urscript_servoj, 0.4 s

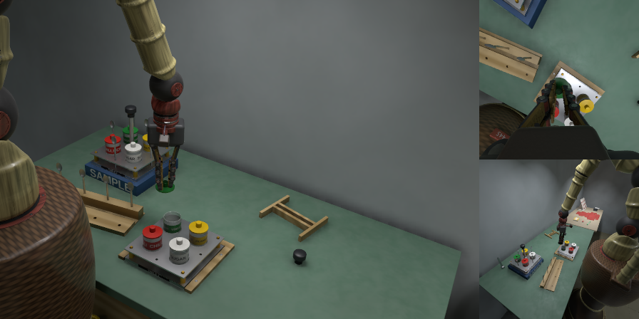R joints 2 9 44 105 2 22 -50, 469 -12 173, 0 1 -100, 73 -69 0, 13. Torso joints 387. Base. Camera -297 -838 896, 69 52 -50, 64 -77 8
servoj([0.0377, 0.1584, 0.7700, 1.8255, 0.0312, 0.3806, -0.8779])
rq_move(230)
set_torso([0.387])
set_base([0.000, 0.000, 0.0000])

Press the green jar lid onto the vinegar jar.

servoj([0.1363, 0.2057, 0.8159, 1.8146, 0.0069, 0.2979, -0.9535])
rq_move(255)
set_base([0.000, 0.000, 0.0001])
